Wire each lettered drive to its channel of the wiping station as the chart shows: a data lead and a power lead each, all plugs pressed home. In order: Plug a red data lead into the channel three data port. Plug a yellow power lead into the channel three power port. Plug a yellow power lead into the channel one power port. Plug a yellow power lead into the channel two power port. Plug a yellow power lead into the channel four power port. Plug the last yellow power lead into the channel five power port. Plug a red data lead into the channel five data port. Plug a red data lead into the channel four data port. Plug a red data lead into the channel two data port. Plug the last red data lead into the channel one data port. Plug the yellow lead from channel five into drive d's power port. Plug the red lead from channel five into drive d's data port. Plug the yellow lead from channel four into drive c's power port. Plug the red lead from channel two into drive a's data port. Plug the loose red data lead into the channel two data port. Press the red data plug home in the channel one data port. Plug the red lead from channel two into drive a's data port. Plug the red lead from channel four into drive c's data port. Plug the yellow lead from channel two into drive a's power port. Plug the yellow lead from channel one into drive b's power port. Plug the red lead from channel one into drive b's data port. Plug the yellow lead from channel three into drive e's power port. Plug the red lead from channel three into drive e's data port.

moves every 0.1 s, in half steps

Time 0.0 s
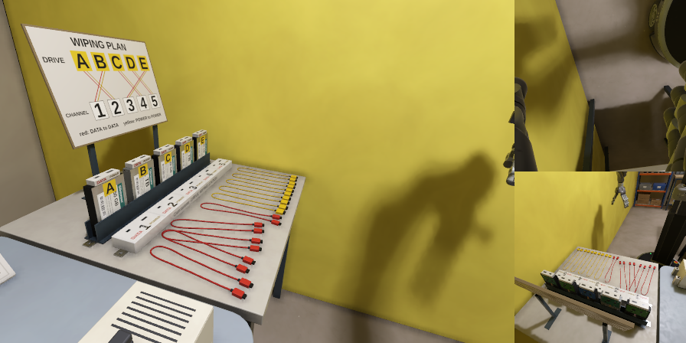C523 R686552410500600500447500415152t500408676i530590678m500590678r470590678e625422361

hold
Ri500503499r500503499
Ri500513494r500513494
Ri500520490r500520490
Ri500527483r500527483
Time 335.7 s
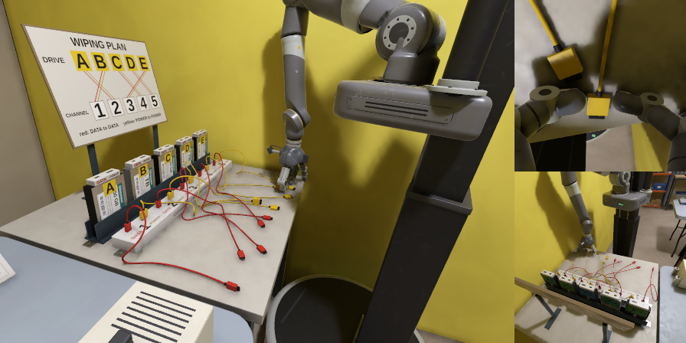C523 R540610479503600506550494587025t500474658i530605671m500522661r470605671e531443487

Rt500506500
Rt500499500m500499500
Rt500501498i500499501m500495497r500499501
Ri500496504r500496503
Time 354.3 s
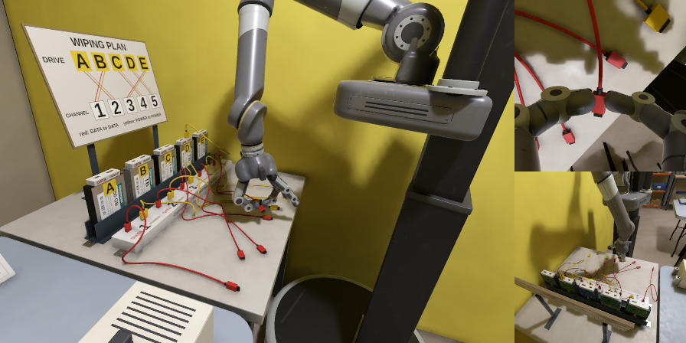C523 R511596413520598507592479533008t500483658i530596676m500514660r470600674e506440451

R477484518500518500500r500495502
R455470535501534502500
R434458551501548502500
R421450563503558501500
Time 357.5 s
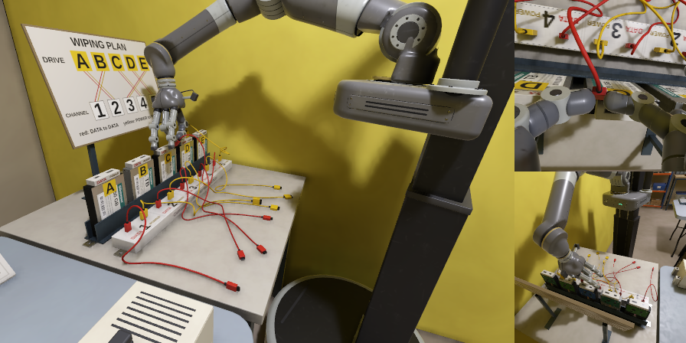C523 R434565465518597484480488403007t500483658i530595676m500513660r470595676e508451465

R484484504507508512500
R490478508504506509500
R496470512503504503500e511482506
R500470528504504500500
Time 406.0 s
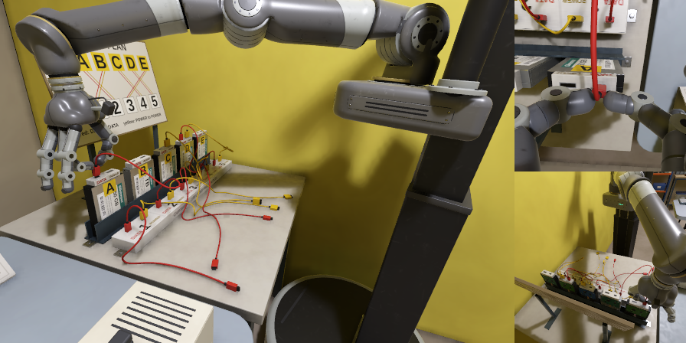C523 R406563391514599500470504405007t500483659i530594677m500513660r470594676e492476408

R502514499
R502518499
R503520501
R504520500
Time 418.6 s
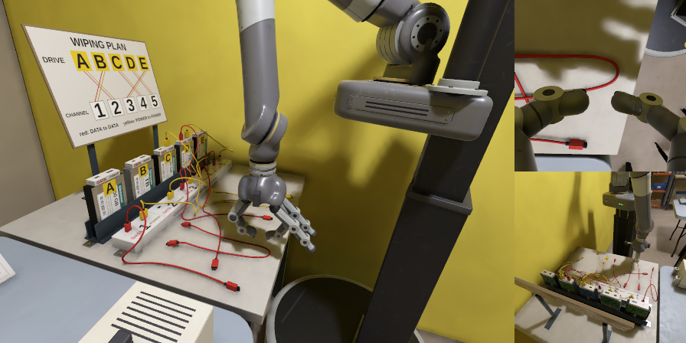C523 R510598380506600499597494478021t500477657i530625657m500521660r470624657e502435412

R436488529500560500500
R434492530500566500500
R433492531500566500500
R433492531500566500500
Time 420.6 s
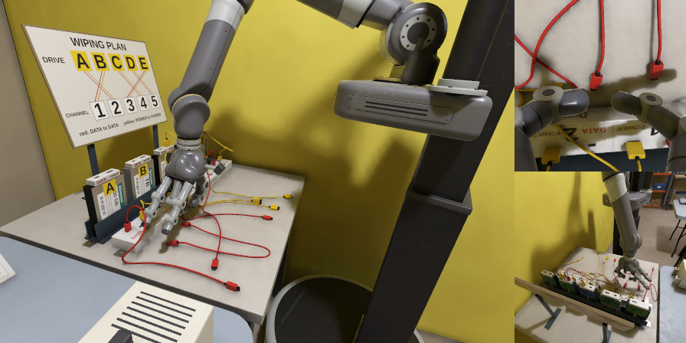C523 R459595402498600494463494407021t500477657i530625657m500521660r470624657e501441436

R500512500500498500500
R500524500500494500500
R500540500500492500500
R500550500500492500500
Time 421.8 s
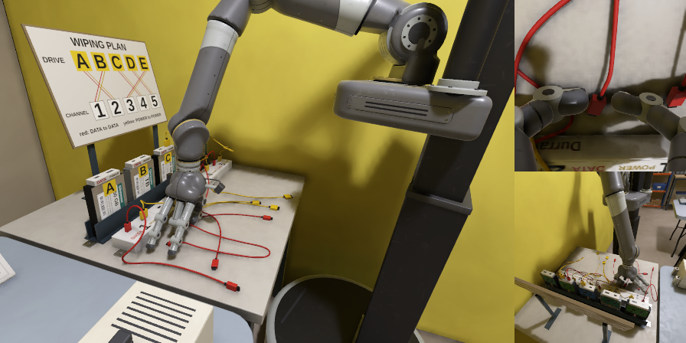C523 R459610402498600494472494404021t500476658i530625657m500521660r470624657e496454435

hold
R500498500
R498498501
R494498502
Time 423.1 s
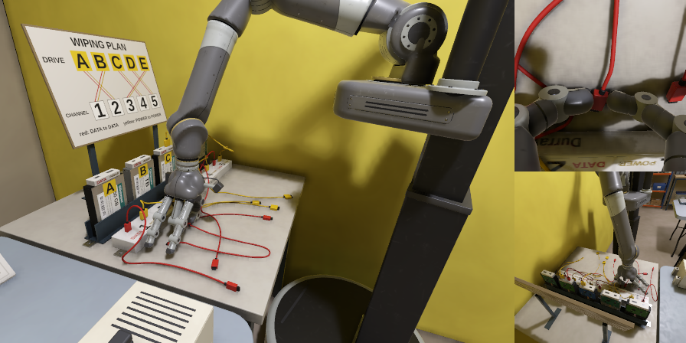C523 R458610402498600494472494404012t500481659i530625657m500516661r470624657e496454436

Rt500505496i500495504m500490494r500497503
Rt500509494i500493506m500484490r500494505
Rt500510494i500493506m500484491r500492506
R501492502t500511494i500492506m500483491r500492506
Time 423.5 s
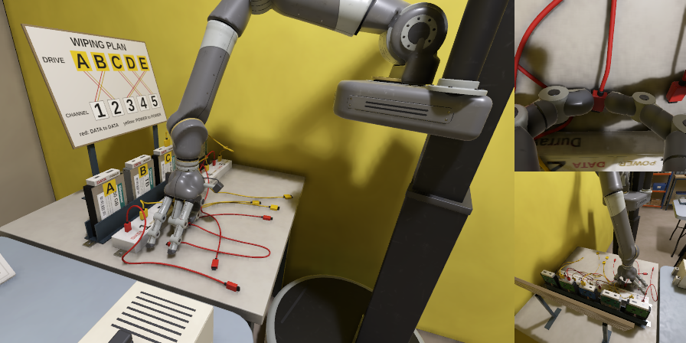C523 R458610402498600494472494404010t500481657i530618663m500514659r470618662e496454436

R503482501i500492506r500492506
R502464499t500511494i500492506r500492505e511470513
R501444497i500492505r500492505
R502444499i500493505r500492505
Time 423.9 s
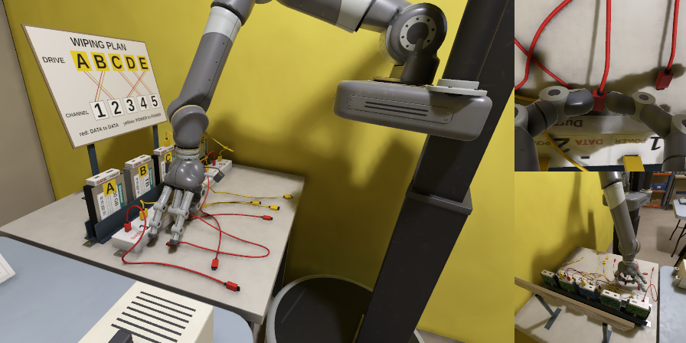C523 R458600402498600494472493404009t500482658i530607670m500514659r470608669e499447438

R504458499r500493504
R503478501i500496502r500493504
R500492500i500502499r500494504
Ri500502498r500495503
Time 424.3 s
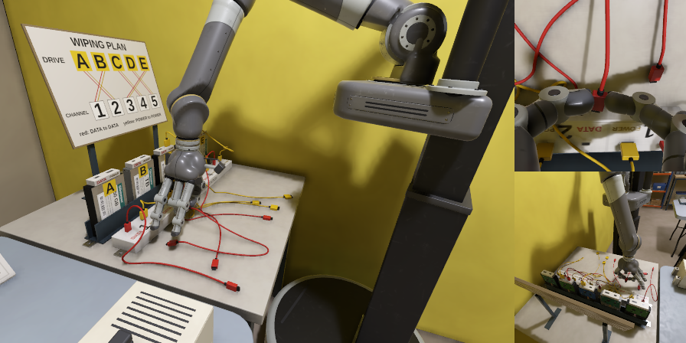C523 R459596402498600494472494404009t500482658i530604673m500514659r470601673e501443438

Ri500499500r500494503
hold
R500486500i500495503
R496462501497498499500i500495503m500483491
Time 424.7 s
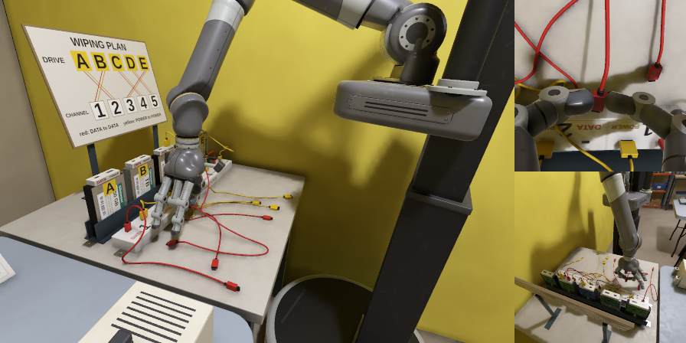C523 R459594402498600494472493404009t500482658i530602673m500514659r470595676e501442439

R484444508
R462438519495496498500
R435452525492492497500
R409478537492492495500
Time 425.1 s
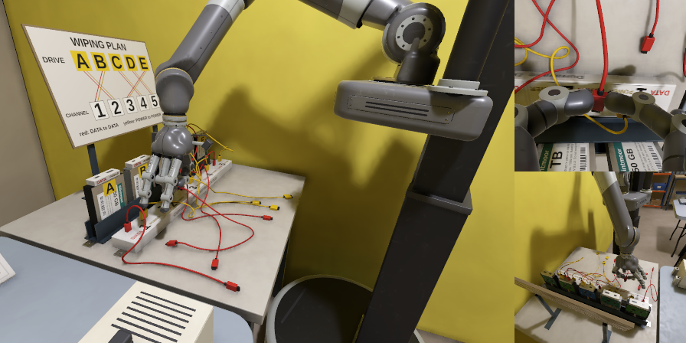C523 R448582406500599489476490403009t500482658i530599675m500514659r470595676e505439447

R417508535491492488500
R450532520489488483500
R497544499485486473500
R543542479483484462500
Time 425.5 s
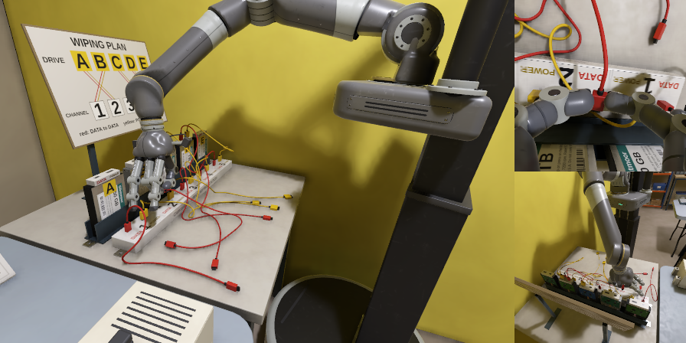C523 R441589408520596480483484403009t500482658i530599675m500514659r470595676e500458452

R564544471484484459500
R558548473489486466500
R538548481493492477500
R509542495498496488500
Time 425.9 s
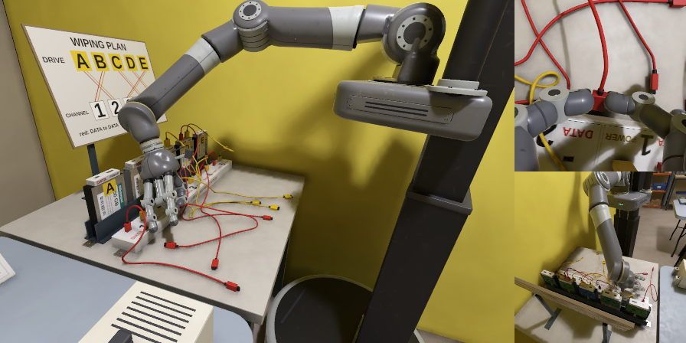C523 R452599403542587476487479403009t500482658i530599675m500514659r470595676e496475446

R491524504501502502500
R483502505504508511500
R481486507509510518500
R485484506512512521500
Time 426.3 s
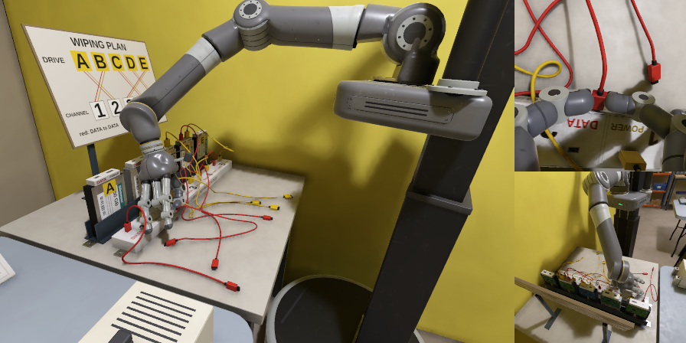C523 R449599405533592478484483403009t500482658i530599675m500514659r470595676e496475447

R483484507513514523500e510444520
R481484505514514525500e510446513
R483484505511512523500t500512493i500500499m500483491
R487482505510508520500
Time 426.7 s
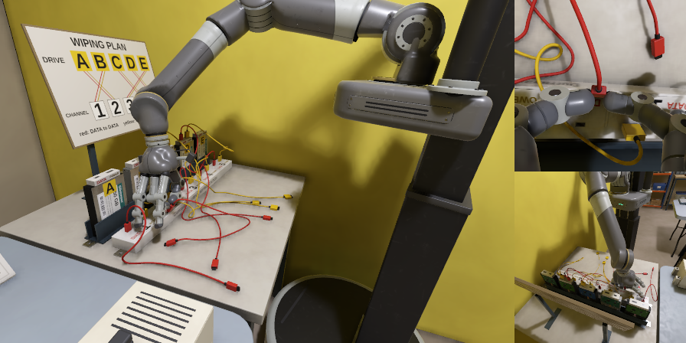C523 R444596406515598485476488404008t500482658i530598675m500513660r470595676e498463449

R488480507509506512500i500499500
R483480511508504503500i500496501
R473482519509502501500
R461488528511504500500
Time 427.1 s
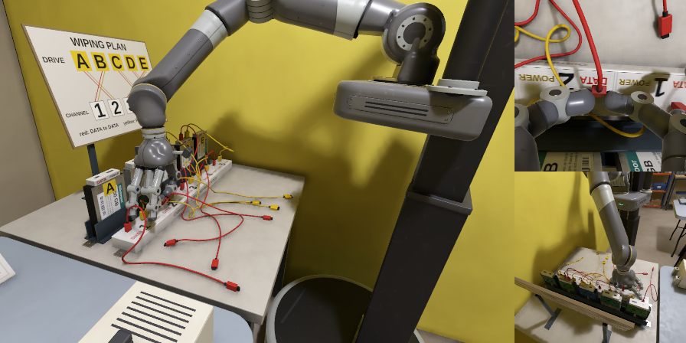C523 R439592409511599491474494404007t500482658i530594676m500513660r470595676e498457447

R463494527512504498500
R474496521510502498500
R485498510
hold
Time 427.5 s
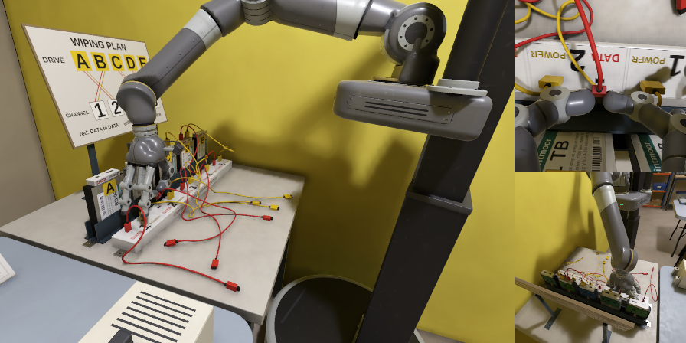C523 R434592413512599496472500404007t500482658i530594676m500513660r470595676e497459443

R501500502
hold
hold
hold
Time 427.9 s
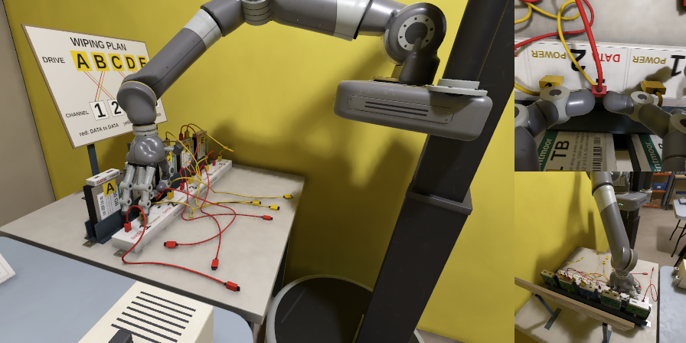C523 R434592413511599496472500404007t500482658i530594676m500513660r470595676e497459443

hold
hold
hold
hold
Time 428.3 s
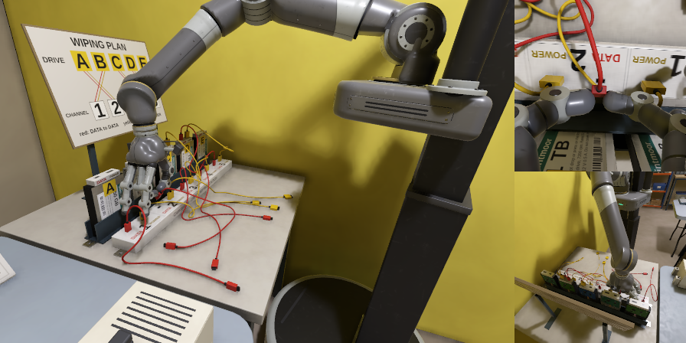C523 R434592413511599496472500404007t500482658i530594676m500513660r470595676e497459443

hold
hold
hold
hold
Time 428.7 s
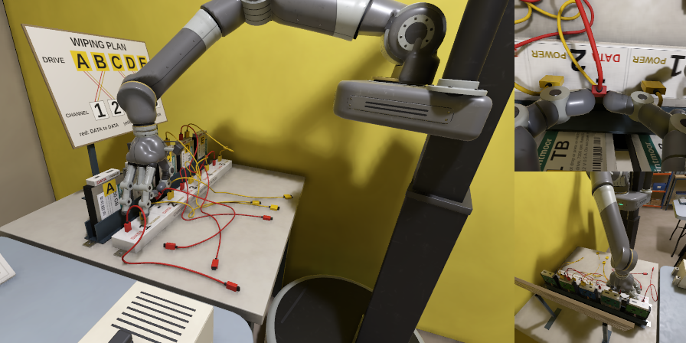C523 R434592413511599496472500404007t500482658i530594676m500513660r470595676e497459443

R499462498499498503500
R499432496496496506500
R502452493488492509500
R509498486480488508500
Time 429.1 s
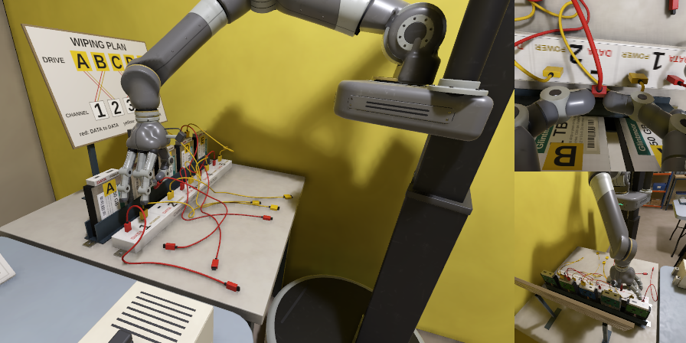C523 R434583412507599491477492403007t500482658i530594676m500513660r470595676e500451446

R528530478477486490500
R550544470480486471500
R563548465482486460500
R566544466483484457500
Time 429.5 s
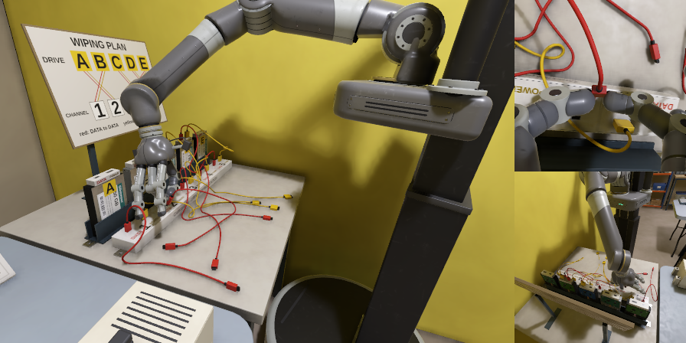C523 R446592405530593478485482403007t500482658i530594676m500513660r470595676e498464450

R550548474488488468500
R529552487495494481500
R505538496499498492500
R484516504503502501500
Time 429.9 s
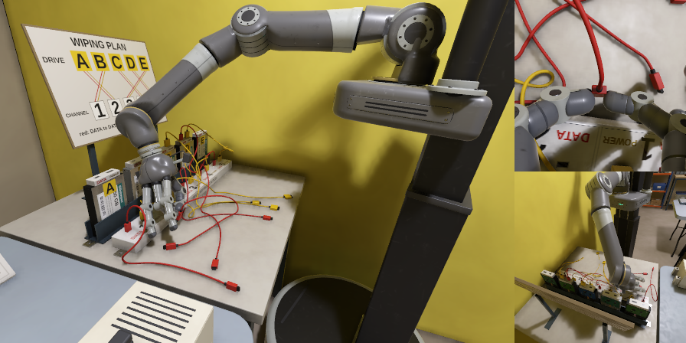C523 R451600402542587476487479403007t500482658i530594676m500513660r470595676e496479444

R481498505506506510500
R483488507509510518500
R485484506511512522500
R485484506511512522500e512448525
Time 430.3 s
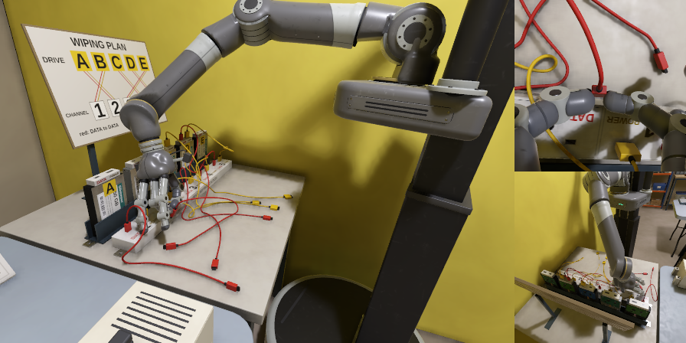C523 R447599403529594480482484403007t500482658i530594676m500513660r470595676e496472446

R483486507511512523500
R483486507511512523500
R486484503509510518500
R486480503507506512500
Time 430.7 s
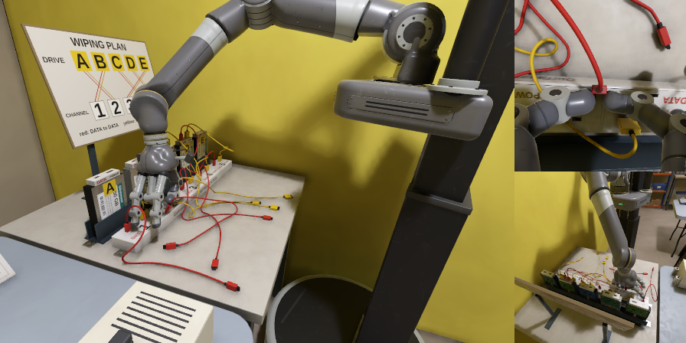C523 R443596404514598485476488404007t500483658i530594676m500513660r470595676e498461448

R486478508507504506500
R477474513505504502500
R467476519504504500500t500513493m500481488
R459482527509504501500
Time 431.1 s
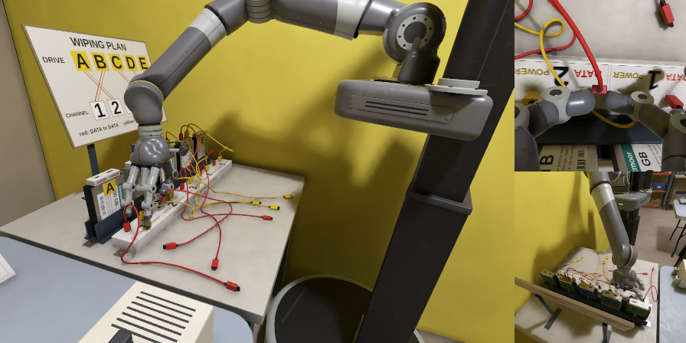C523 R437590408510599489473493404007t500483658i530594676m500513660r470594676e498457446

R471498531513504499500
R487510528512502498500
R496508519507500497500
hold
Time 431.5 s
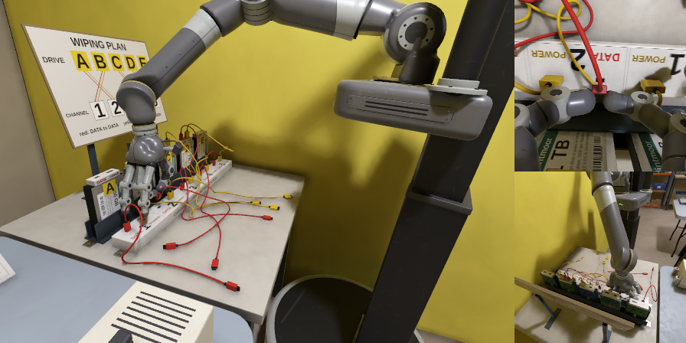C523 R434591414512599496472500404007t500483658i530594676m500513660r470595676e497459443

hold
hold
hold
R506498498
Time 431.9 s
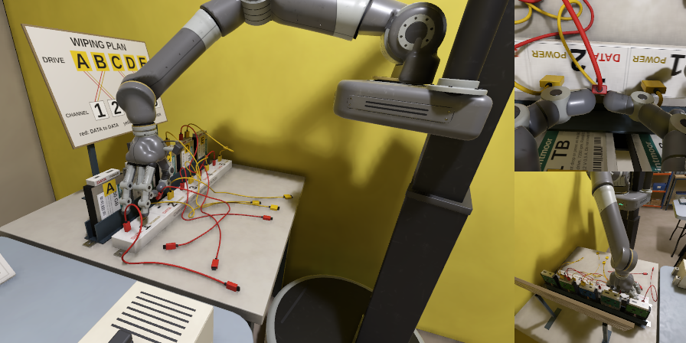C523 R434591413512599496472500404007t500483658i530594676m500513660r470595676e497459442

R513494495498500501500
R521492494496500501500
R525492492494500502500
R527500492
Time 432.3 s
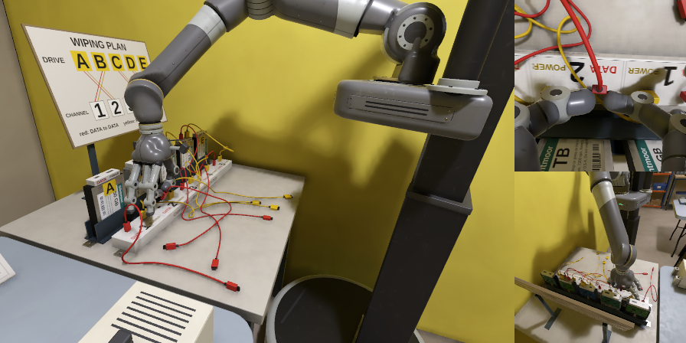C523 R439590412510599494472497404007t500483658i530594676m500513660r470595676e498455445

R523510493
R514518497
R503522501
R493516503
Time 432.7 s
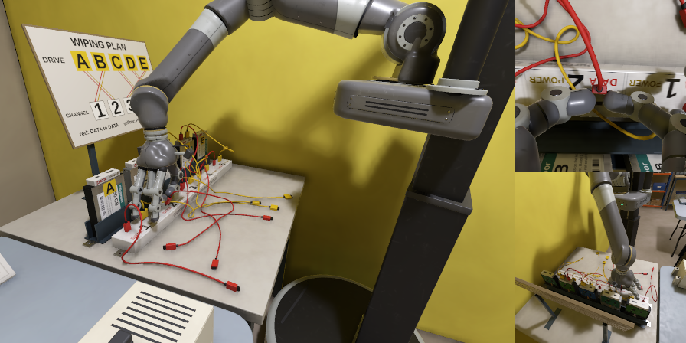C523 R441594411511599493472497404007t500483658i530594676m500513660r470595676e498456445

R486508503
R484502504
R484498504
R488498502
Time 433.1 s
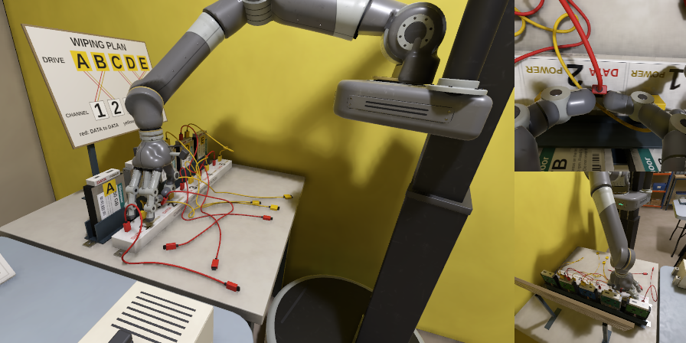C523 R438594412511599493472497404007t500483658i530594676m500513660r470595676e497459445

R494500502
hold
R498500501
hold
hold
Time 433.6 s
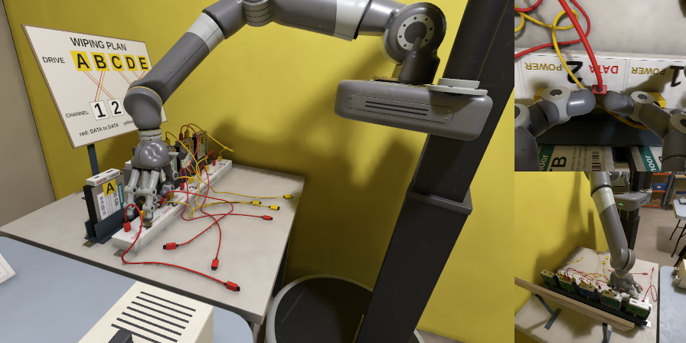C523 R437595412511599493472497404007t500483658i530594676m500513660r470595676e497460444

R499500503498500501500
R495500504496500501500
R495498504496500501500
R494498502496500501500
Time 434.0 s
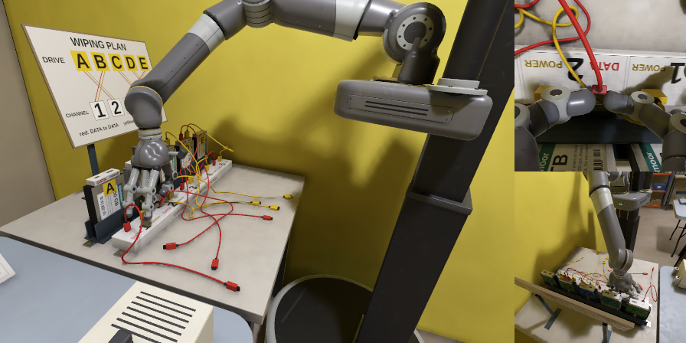C523 R436594413510599491472494404007t500483658i530594676m500513660r470595676e498460446

R496500501496500501500
hold
hold
hold
R500502500
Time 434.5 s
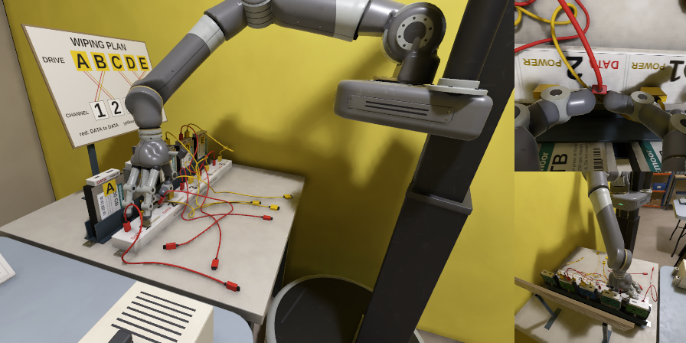C523 R436595413509599490472493404007t500483658i530594676m500513660r470595676e498460447

R499506498
R501506497
R502506499
R499504503
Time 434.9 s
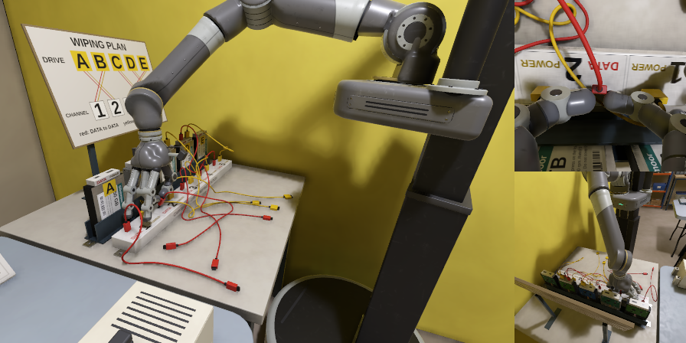C523 R436596413509599490472493404007t500483658i530594676m500513660r470595676e498461447

R496502501
R496500500501500502500
R494500502
R494500502501500502500
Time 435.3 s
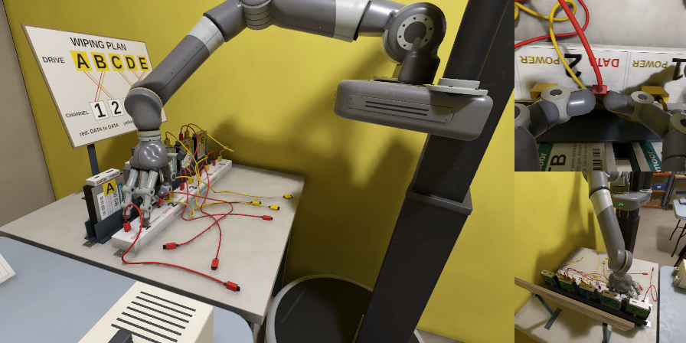C523 R435596413509599491472494404007t500483658i530594676m500513660r470595676e497461446

R494502502
R494500502501500502500
R496500501
R496500501501500502500
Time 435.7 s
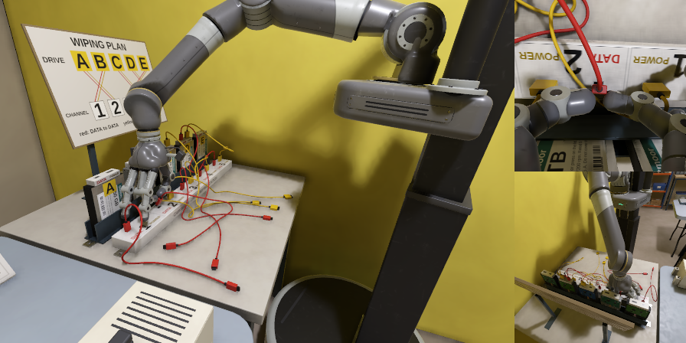C523 R434596413507599492472494404007t500483658i530594676m500513660r470595676e497462446

R494500502
hold
hold
hold
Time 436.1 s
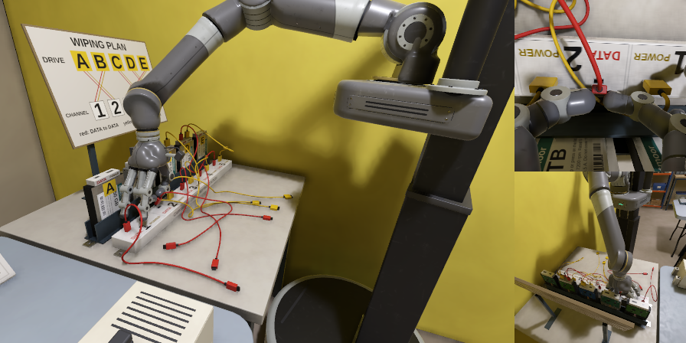C523 R433596413507599492472494404007t500483658i530594676m500513660r470595676e497462445

hold
R500502500
R502504499
R503508501
R503510501
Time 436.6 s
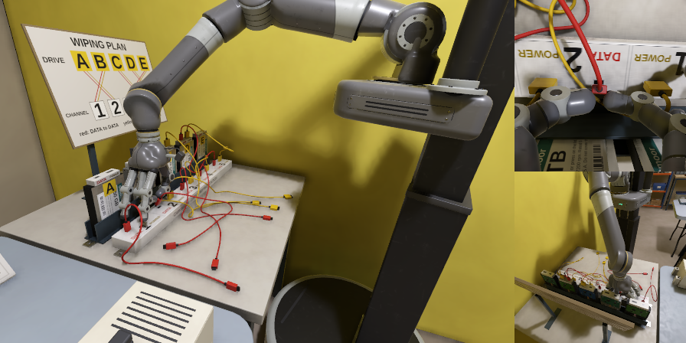C523 R433596413507599492472494404007t500483658i530594676m500513660r470595676e497462445

R502510499
R504512499
hold
R501510502
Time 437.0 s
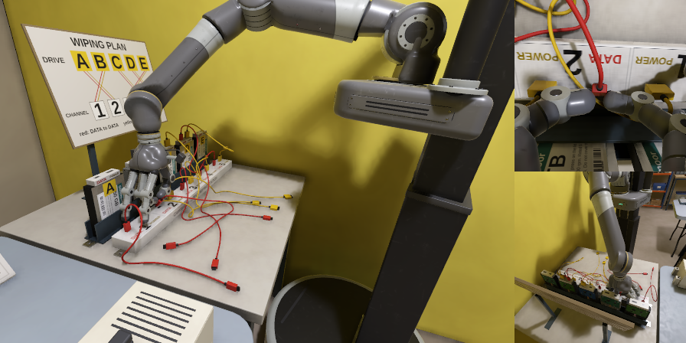C523 R433597413507599492472495404007t500483658i530594676m500513660r470595676e497463445

hold
hold
R501506502
R503500501
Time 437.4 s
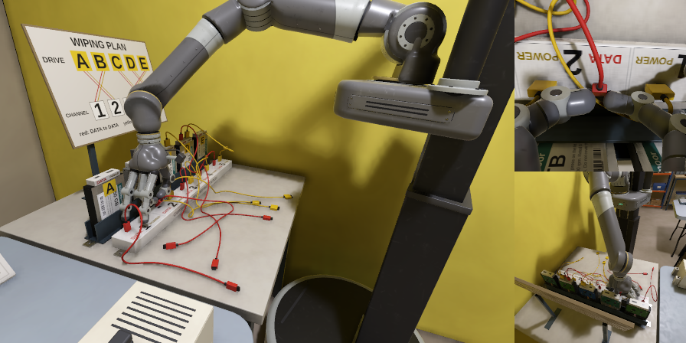C523 R433597413507599492472495404007t500483658i530594676m500513660r470595676e497463445

R504492500
R506484498499500498500
R508478499500500496500
R509478496500500494500
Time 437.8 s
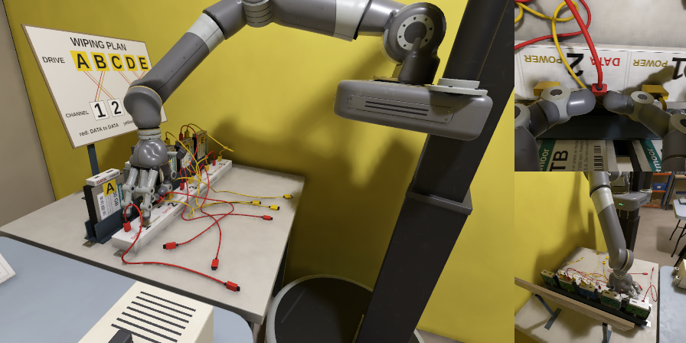C523 R435594413509599492472495404007t500483659i530594676m500513660r470595676e497460445

R507484497500500494500
R504490500500500494500
R502494499
hold
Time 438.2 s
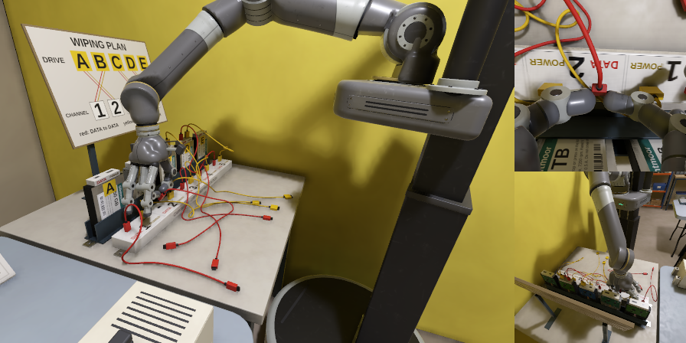C523 R436592413512599492471496404007t500483659i530594676m500513660r470595676e497459445

hold
hold
R513496495
R531492486503498501500
R548494475501492504500
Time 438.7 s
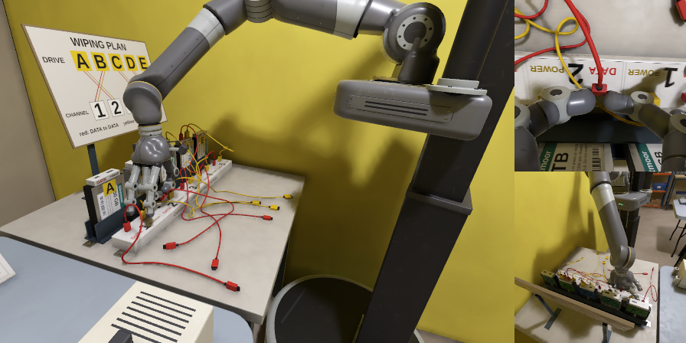C523 R439591411512599493472497404007t500483659i530594676m500513660r470595676e498456445

R563498465501486508500e512458504
R573506461500480511500e514452499
R574510458499476513500e509456484
R570516460498478511500e505464474
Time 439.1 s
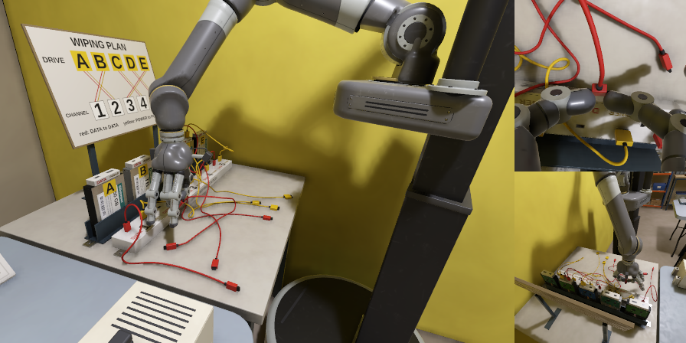C523 R454592403505600494486495401007t500483659i530594676m500513660r470595676e501446443

R563522463499480509500e501476470
R541536478500486506500
R519548488
R507550497498498501500
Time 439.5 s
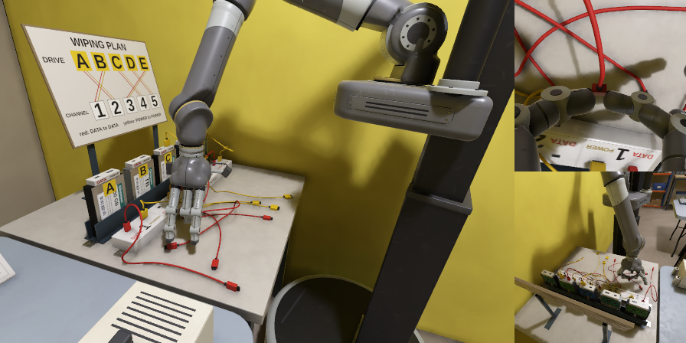C523 R463598397500600494497494400007t500483659i530594676m500513660r470595676e499446437

R504540500
R509528501
R513522499
R511520500
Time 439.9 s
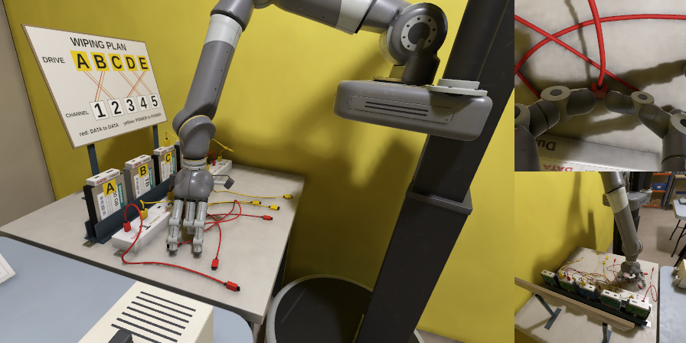C523 R465607397500600494498494400007t500483659i530594676m500513660r470595676e497451435

R504518500t500510494m500485491
R501512502t500503498m500494497
Rt500499500m500501500
Rt500497500m500502500
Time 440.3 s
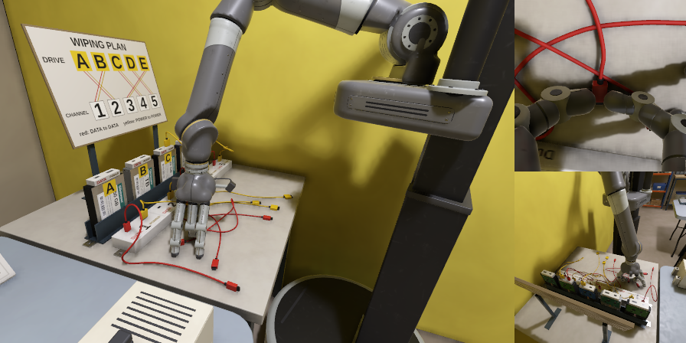C523 R466609397500600493498493400008t500483658i530595676m500514660r470595676e497452435

Rt500496501m500503500
Rt500495500m500505500
R500504500t500494500i500507497m500508500r500511495
Ri500517491m500506500r500518491
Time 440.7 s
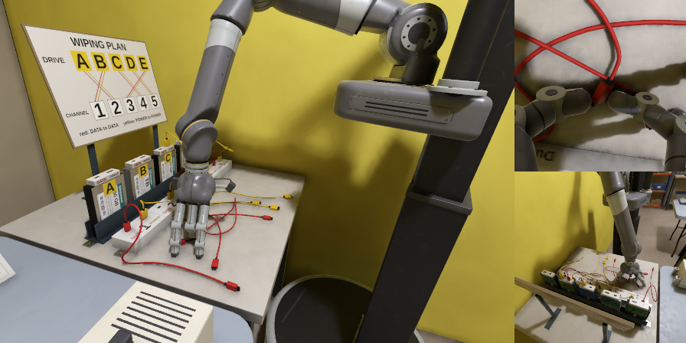C523 R466609397500600492498492400016t500479658i530596675m500518660r470596675e497453435

Ri500528483m500503500r500522486
Rt500499500r500516488
R500498500503500501500i500513490r500506495
Ri500503497
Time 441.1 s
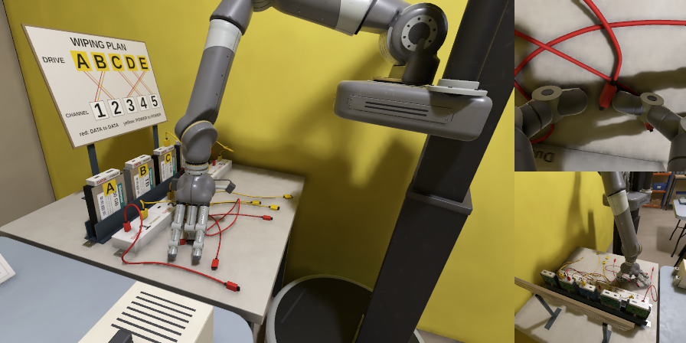C523 R466610397500600494498494400023t500475658i530623659m500522660r470617664e496452434

Ri500502498
Rr500505496
hold
R500500500500504500500r500505496
